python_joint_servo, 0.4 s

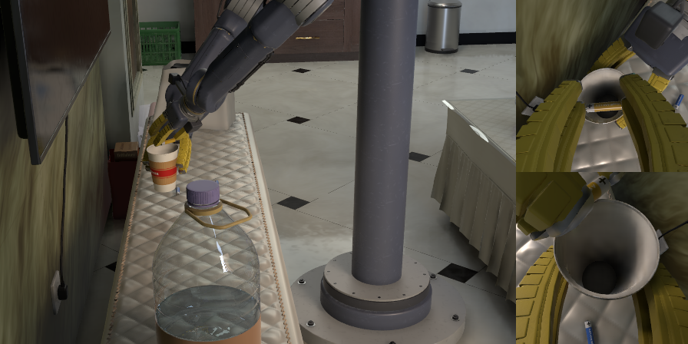R joints 28 22 -64 51 -57 21 -102, 607 -113 108, 49 64 -59, 79 -61 0, 71. L joints 58 10 -117 59 -9 8 -107, 606 -97 202, 23 -73 -64, -95 -31 0, 41. Camera 1168 1697 821, -39 -85 -36, -91 42 -1
right.servo_j([0.487, 0.387, -1.111, 0.887, -0.997, 0.364, -1.785])
right.gripper.move(0.071)
left.servo_j([1.017, 0.173, -2.035, 1.031, -0.163, 0.144, -1.866])
left.gripper.move(0.041)

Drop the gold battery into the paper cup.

right.gripper.move(0.068)
left.servo_j([1.020, 0.127, -2.047, 0.958, -0.169, 0.187, -1.860])
left.gripper.move(0.032)
